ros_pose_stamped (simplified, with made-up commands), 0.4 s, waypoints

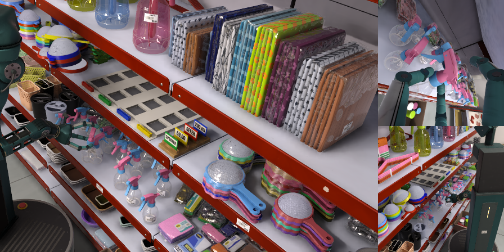R 268 251 182, 79 48 -38, 61 -62 49, 66, tips 0 -26 153, 63 37 152, -22 12 154. Base. Camera 940 -1126 1315, -14 82 -56, 96 25 12
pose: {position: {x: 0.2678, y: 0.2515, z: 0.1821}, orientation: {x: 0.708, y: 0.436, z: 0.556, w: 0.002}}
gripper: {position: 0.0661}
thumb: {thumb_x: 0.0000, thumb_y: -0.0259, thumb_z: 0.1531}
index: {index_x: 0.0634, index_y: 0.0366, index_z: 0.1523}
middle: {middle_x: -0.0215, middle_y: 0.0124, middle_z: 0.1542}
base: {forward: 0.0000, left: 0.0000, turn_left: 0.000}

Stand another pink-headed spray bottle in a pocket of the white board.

pose: {position: {x: 0.2085, y: 0.2773, z: 0.2132}, orientation: {x: 0.638, y: 0.555, z: 0.528, w: -0.082}}
gripper: {position: 0.0513}
thumb: {thumb_x: 0.0000, thumb_y: -0.0216, thumb_z: 0.1516}
index: {index_x: 0.0640, index_y: 0.0364, index_z: 0.1524}
middle: {middle_x: -0.0148, middle_y: 0.0086, middle_z: 0.1519}
base: {forward: 0.0003, left: 0.0000, turn_left: 0.000}
